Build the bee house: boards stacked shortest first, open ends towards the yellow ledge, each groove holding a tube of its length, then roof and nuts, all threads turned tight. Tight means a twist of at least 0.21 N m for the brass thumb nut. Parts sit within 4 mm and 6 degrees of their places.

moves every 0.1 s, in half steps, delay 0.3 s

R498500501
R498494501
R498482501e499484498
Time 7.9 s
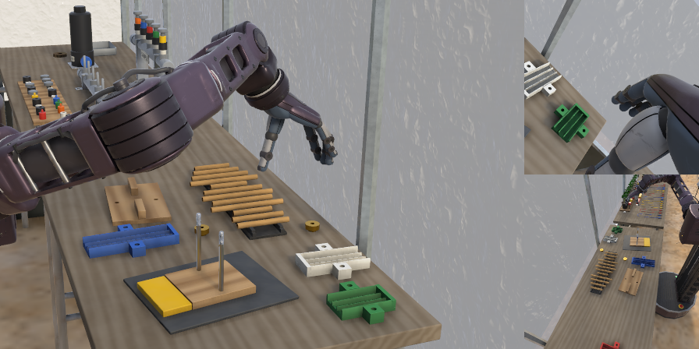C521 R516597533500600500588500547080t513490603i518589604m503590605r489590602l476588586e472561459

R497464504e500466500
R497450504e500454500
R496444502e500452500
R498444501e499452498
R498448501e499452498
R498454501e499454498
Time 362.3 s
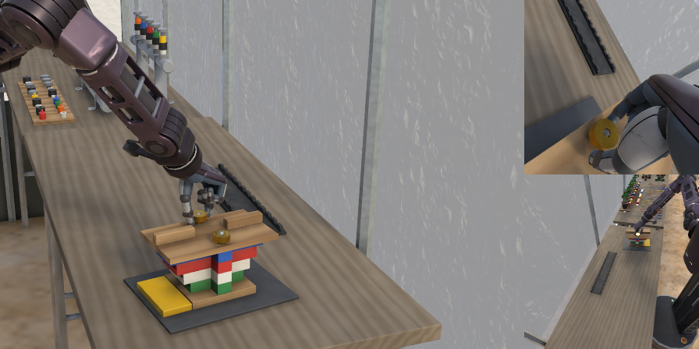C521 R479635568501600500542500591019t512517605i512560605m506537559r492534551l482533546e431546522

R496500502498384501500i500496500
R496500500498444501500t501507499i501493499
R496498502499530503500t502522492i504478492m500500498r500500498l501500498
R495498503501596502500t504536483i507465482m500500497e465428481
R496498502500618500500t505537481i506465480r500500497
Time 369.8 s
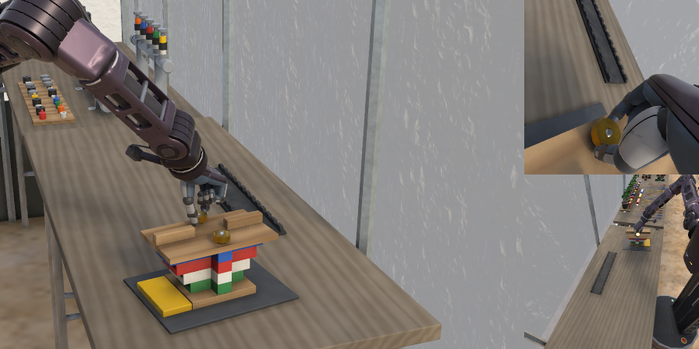C521 R479635568500600500562500578010t510523604i513557605m505536556r492534551l483533546e432539525

R499498507498620501500i493482492m500501499
R499498503497620499500t504509498i501491497r500500501l500500501e547522533
R498498501500614500500t498501499i509498500m500500501
R499498503500548500500t498499499i509501500
R501498506500460500500l500499500e486488493
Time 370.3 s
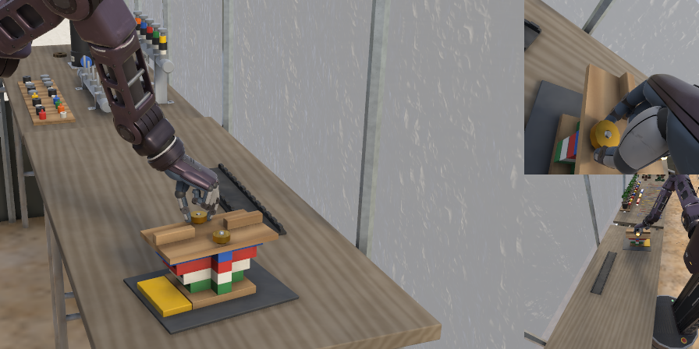C521 R479635568500600500599500489012t510521604i513555605m505537554r492534548l482534544e443535539

R501498506499400498500i502501500
R499498503500382500500t502497500i499501500m500500502r500500501l500500501
R498498501500380500500t503498500i496500500m500500503r500500502l500500501
R500500500500380500500
R498502501500378500500i498500500l500500501
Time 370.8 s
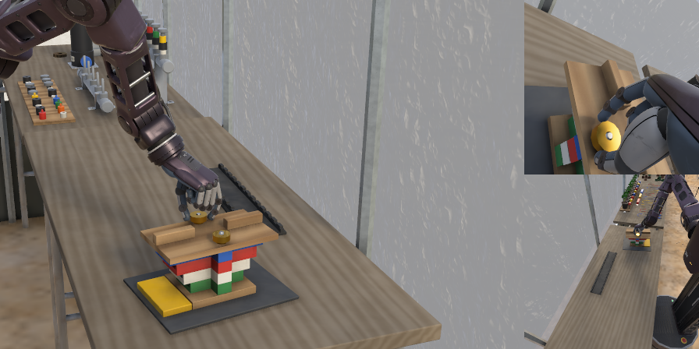C521 R479635569500600500600500495015t508518603i523556605m505537555r492534549l482533545e440534536

R497500499500380500500t501501501i497502501m500500503r500500502l501499502
R496500500498380501500t502501501i497503501m500500503
R496500502498380501500t501501501l500500501
R497500504500380500500i498500499r500500502l500500501
R498498505501380502500t501504500i496498499m500500502r499500503l500501503
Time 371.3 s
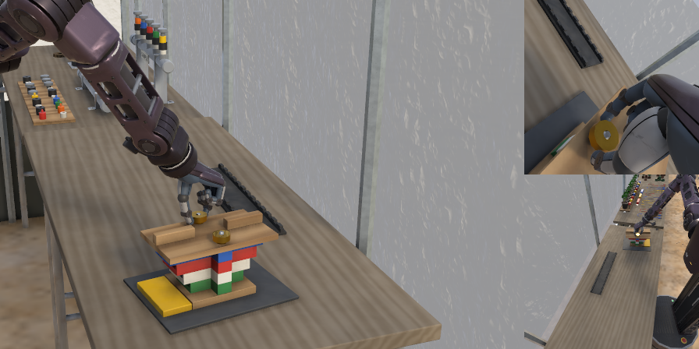C521 R479635568500600500558499582018t510517604i518559606m505536559r492534552l482532547e430544522

R497498504501380502500t502509499i497492498l500500502
R496498502498386501500t503523494i501478493m500500499r500501499l500501500
R496500502498454501500t504535484i505465483m500500497r500500497l501500498
R496500502498540501500t505540478i507460476e483480488
R496498500500600500500t503534483i505465481m500500497r500500498l501500498
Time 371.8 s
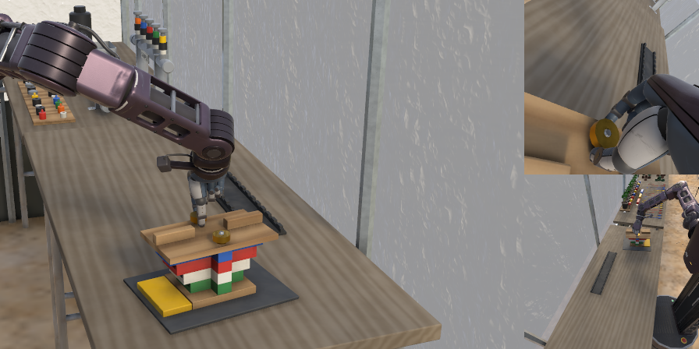C521 R479635568501600501462499592014t513521605i513559605m505536562r491534555l482533550e438564524

R496498500500618500500t503529488i504469486r500500498l500500498
R498498501501620502500t503521493i503477492m500500497r500500498
R499498503501620502500t504520494i502479493r500500498l500500498
R498498501500620500500m500500498r500500498
R497498504500620500500t506520494m500500498r500500498l500501498
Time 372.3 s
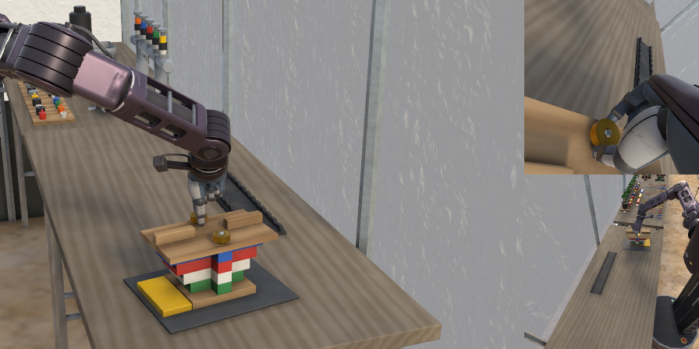C521 R479635568500600500506500600012t510522604i514557605m505537557r492534551l482533546e431552520

R500498504502620499500t504519494i503480493m500500498r500501498
R502498504502620499500t503518495i504481494m500501498
R501498502500620500500t503517495i503484495r500501499l500501499
R499498503498620501500t502514496i501487496
R499500503498620501500t501506499i499495499
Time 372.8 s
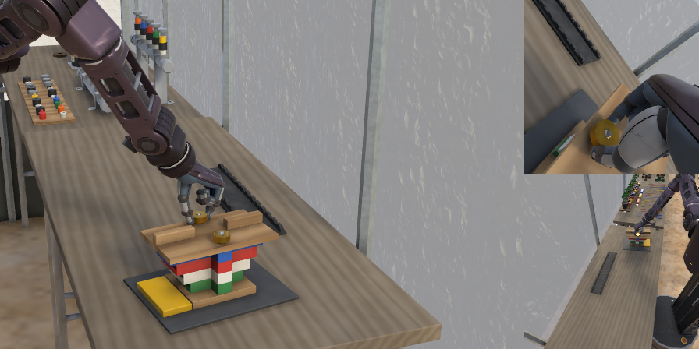C521 R479635568500600501588500548013t511521604i513556605m505537554r492534548l482534544e437533533

R497500504498618501500t501500500i500501500m500499501l500499501e545528534
R495498504498584501500t501498500i500503500
R495500504500540500500t501498500i500504500
hold
Rt501499500i500501500
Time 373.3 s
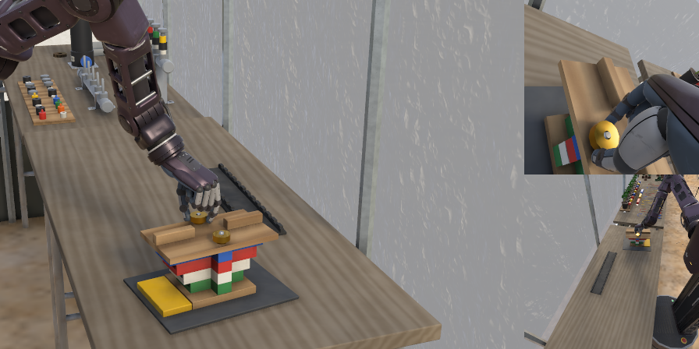C521 R479635568500600500588500453016t509519605i514557605m505537553r492535548l482534544e448536544

Rm500500503r500500502l501500501
Rt501500500i499500500m500500505r500499503
R501498502500492500500t501501500m500500505l501499504
R501498502500456500500t501501500m500500505r500499505e484484490
R501498502500414500500t501501500m500500504
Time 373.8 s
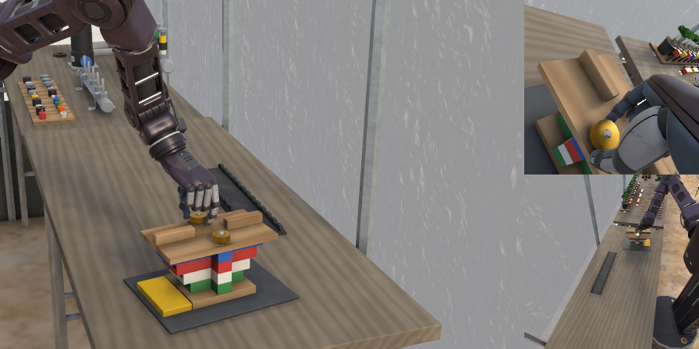C521 R479635568500600500584500445019t511517604i514560605m505536555r492535549l482534545e448537544

R499498503500388500500t501501500m500500502r500501503e458476467
R496500502500382500500m500500501r500500501l500500501
R496500502500380500500r500500501l500500501
R496500502500380500500l500500501
R498500501500380500500
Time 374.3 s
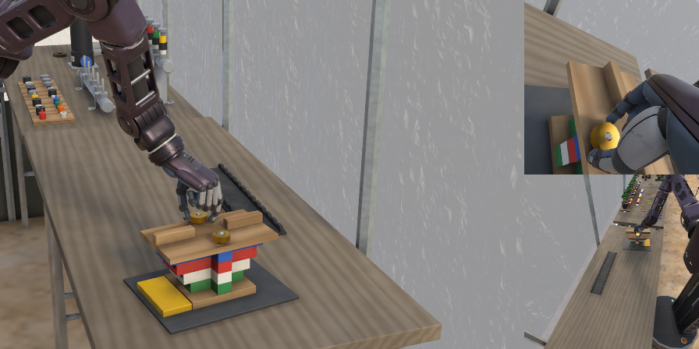C521 R479635568500600500600500499018t512517605i513561605m505536561r492534554l482533548e441532538

R497500499498380501500
R498500501498380501500
R499500503500380500500l500500501
R498498505500380500500
R498498505500380500500t500505500i500494500m500501501
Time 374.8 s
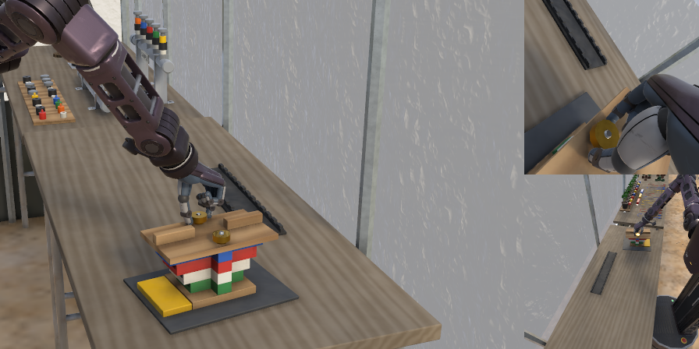C521 R479635568500600500554500584018t513518605i513561605m505536562r492534555l482532549e429546521

R497498504501382502500t501511498i501489498m500501500l500500499
R499498503501396502500t500504500i500496500m500500501l500501500
R496498502498470501500t500515496i502485496m500500499r500500499l500500499
R496498502498554501500t502530488i505470487m500500497r500500498l500500498
R494498501498606501500t503538482i507463480m500500497r500500497l501500498e457430474
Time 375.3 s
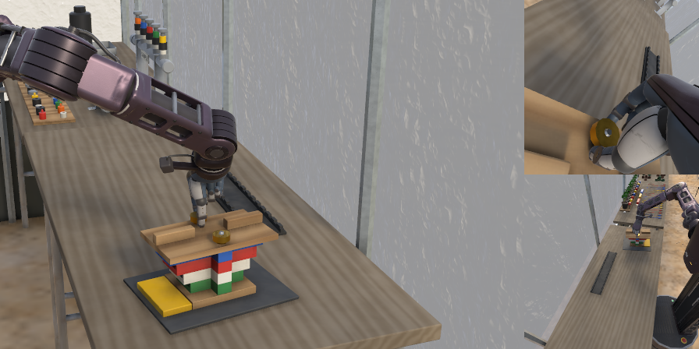C521 R479635568500600501459500591014t513520605i512558606m505537562r492534555l482533550e438565524

R496498502500620500500t504534484i506467483m500500497l501501498
R498498501500622500500t507533486i505468485m500500497r500500498l501501498
R500498500500622500500t508529488i504473488r500500498
R501498502502616499500t508523492i503478492m500500497r500500498l500500498
R499496503502614499500t507516495i501484495r500500498l500500498
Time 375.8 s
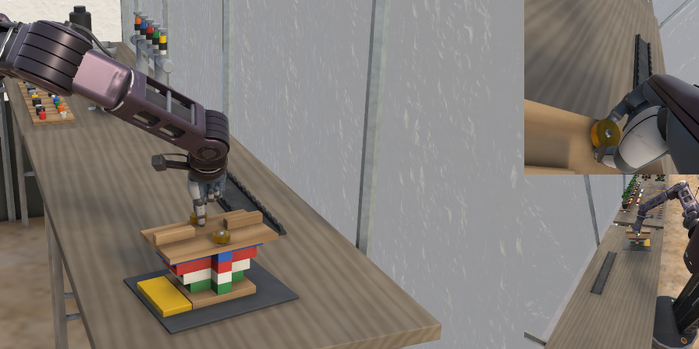C521 R479636568500600500510500600011t509522604i514556605m505537558r492534552l483533547e431552520

R500496504502614499500t506511497i500489497m500500498r500500498
R501498506500616500500t505508498i499492498m500500498r499500498l500500498
R502498504500620500500t504507499i501494499m500501498r499501499l500501499
R499498503500620500500t503508499m500501499e554492567
R499498503498620501500t501504499i500498499m500500501
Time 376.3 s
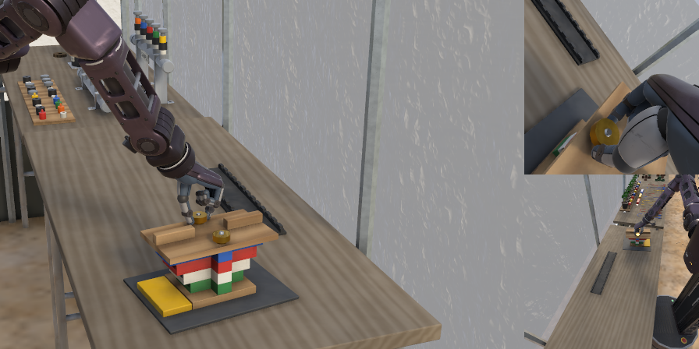C521 R479635568500600501588500548013t512521604i512557605m505537555r492534549l482534545e438533534

R499498503498614501500t500500499i500501500r501499501l500499501e546514556
R499498503498548501500t500498500i500503500
R499500503499462498500t500497500i500504500
R501498502502400499500e461488454
R496498502502382499500i500501500
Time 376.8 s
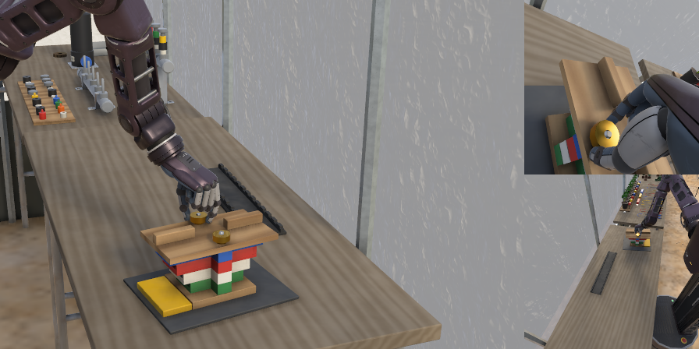C521 R479635568500600500589500455015t512519604i512558605m505537554r492534549l482534544e448533547

R496498502500378500500t500499500
R497500504499378498500
R497500499497384499500m500499503r500500501l500500501
R497502499498392501500t500501500m500500505r500500502l501499502
R496502500498394501500t500502500m500500505r499501504
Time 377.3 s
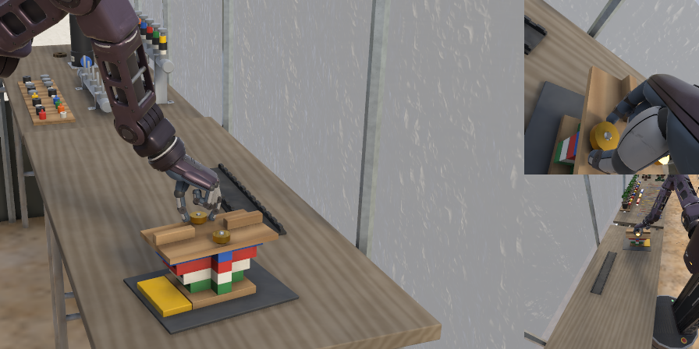C521 R479635568500600501594500535020t512516604i513560605m505537555r492533549l482533545e437533533

R497500504500388500500m500500504l501499502
R498498505500382500500m500500502r499500503
R501496506500378500500m500500502r500500502l500500501
R498498505501380502500t500505500i500495500r500500502l500501503
R497498504499380503500
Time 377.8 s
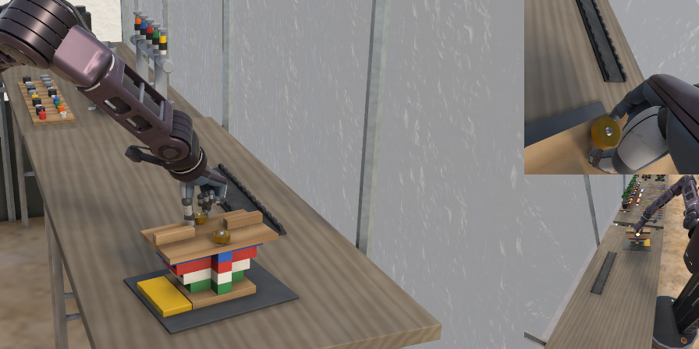C521 R479636568501600500527500596018t512517605i513561605m505536560r492534553l483532547e430553520

Rt501504499i501496499
R498498501498514501500t502518495i503482495m500500499r500500499l500500499
R496498502500586500500t503531487i505469486m500500497r500500497l500500498
R496496500500616500500t505540479i507462478
R498496501500620500500m500500497l501500498
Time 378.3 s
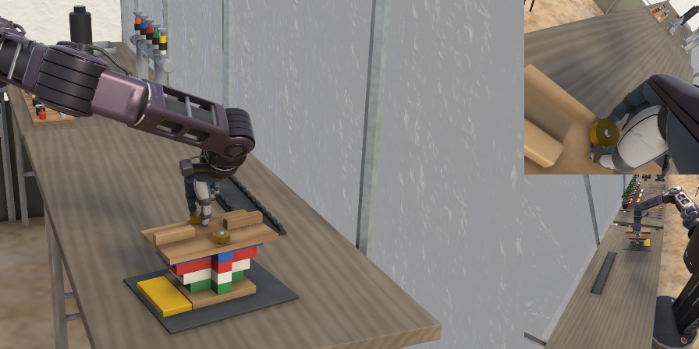C521 R479636568500600500449500586014t513521604i513558605m505536562r492534556l482533550e438565524

R498498501500622500500t508538481i506464480m500500497r500500498l501500498
R499496503500620500500t507533485i505468484r500500498
R499496503500616500500t506528489i504473489m500500497r500500498l500500498
R500496504502610499500t506520493i503480493r500500498l500500498
R500496504502614499500t505513496i501487496m500500498r500500498
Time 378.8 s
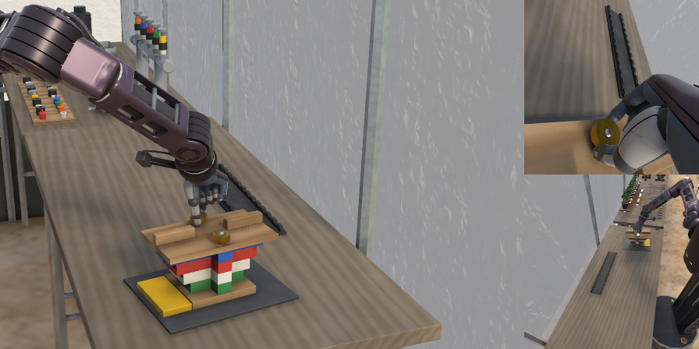C521 R479636568500600500540500592011t510523604i513556605m505536557r492534552l483533547e430546521

R502496504499618498500t505510498i501491498m500501498r500500498l500500498
R502496504497620499500t505508498i500493498r500501498l500501498e558480577
R499498503498620501500t502506499i500496499r500500499l500500499e553498566
R499498503500620500500t499502500i500499500m500499501r500500501l500500501
R499498503500588500500t499500500i500502500e532514536
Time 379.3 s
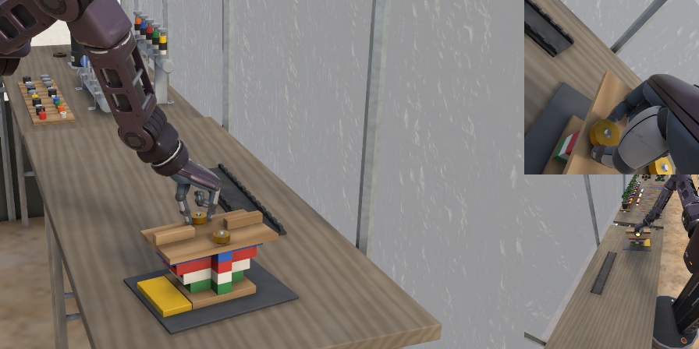C521 R479636568500600501598500519013t512520604i513556605m505537554r492533549l482533544e442531539

R499498503500504500500t500498499i501504500
R501498502500426500500e473488471
R499498503500388500500i500501500
R496498502500380500500t501499500e450498442
R497500504502380499500
